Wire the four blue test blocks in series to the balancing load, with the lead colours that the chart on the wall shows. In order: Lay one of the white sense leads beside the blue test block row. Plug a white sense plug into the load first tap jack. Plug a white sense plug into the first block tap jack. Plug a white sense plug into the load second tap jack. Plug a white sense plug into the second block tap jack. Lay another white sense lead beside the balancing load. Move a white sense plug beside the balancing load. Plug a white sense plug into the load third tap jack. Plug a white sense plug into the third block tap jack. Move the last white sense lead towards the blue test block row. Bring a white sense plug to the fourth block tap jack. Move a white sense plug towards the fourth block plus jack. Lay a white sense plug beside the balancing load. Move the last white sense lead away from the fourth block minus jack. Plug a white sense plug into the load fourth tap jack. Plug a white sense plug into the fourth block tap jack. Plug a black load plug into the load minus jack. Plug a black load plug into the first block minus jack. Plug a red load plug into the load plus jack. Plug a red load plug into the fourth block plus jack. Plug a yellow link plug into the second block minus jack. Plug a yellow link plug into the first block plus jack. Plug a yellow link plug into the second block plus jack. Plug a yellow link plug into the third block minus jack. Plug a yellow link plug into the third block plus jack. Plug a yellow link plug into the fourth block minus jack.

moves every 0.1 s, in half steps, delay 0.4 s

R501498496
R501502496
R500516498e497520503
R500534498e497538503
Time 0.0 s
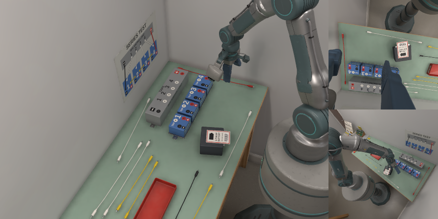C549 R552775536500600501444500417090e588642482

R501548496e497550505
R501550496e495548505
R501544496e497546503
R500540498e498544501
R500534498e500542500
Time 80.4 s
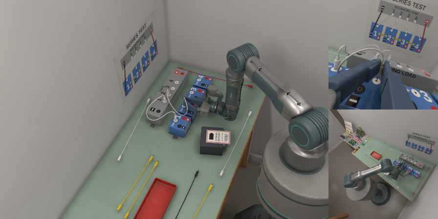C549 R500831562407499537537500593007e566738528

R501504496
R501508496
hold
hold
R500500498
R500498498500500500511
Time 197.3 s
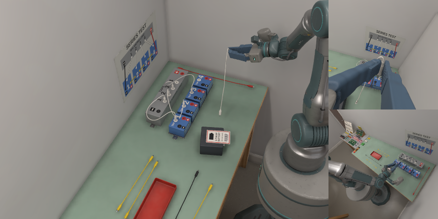C549 R554745551415534541544499590007e613649466

hold
hold
hold
hold
hold
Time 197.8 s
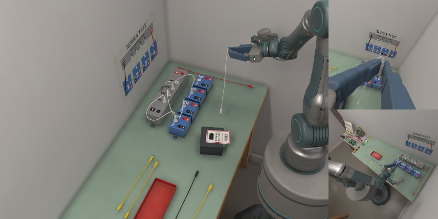C549 R554745551415534541544499590007e613649466

hold
hold
hold
hold
hold
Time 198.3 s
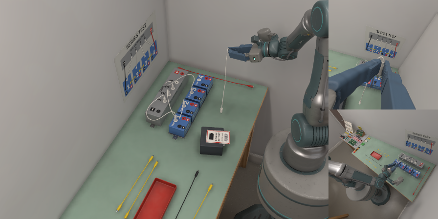C549 R554745551415534541544499590007e613649466

hold
hold
hold
hold
hold
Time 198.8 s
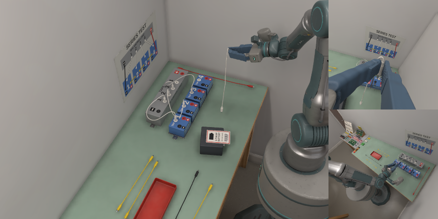C549 R554745551415534541544499590007e613649466

hold
hold
hold
hold
hold
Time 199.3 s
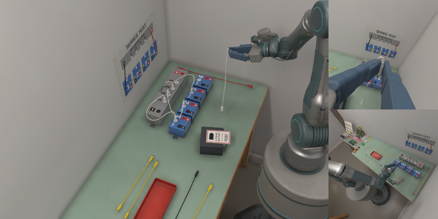C549 R554745551415534541544499590007e613649466

hold
hold
hold
hold
hold
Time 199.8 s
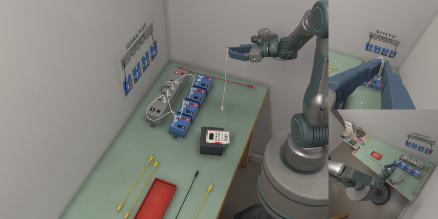C549 R554745551415534541544499590007e613649466

hold
hold
hold
hold
R501528496
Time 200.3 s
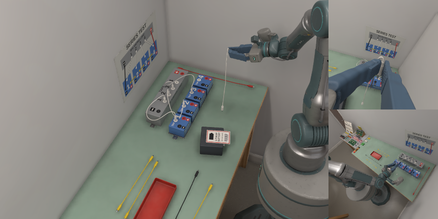C549 R554745551415534541544499590007e613649466

R497560497496500501500
R490594498487498501500
R482612498479496501500
R472622497474496504500
R459624499476496507500
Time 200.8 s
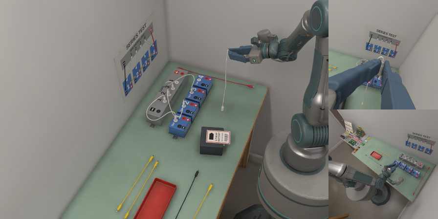C549 R554749551415534541544499590007e613650468

R447622498480494508500
R438618502484494508500
R433610513489494510500
R434604527498496510500
R443594556505500512500
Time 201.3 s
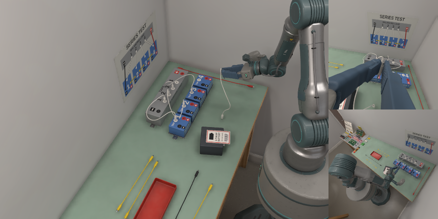C549 R546779552413537531540518590007e608664497

R455580584511504513500
R472560610519510515500
R484540626525514516500
R497526633529516517500
R503520634531514516500
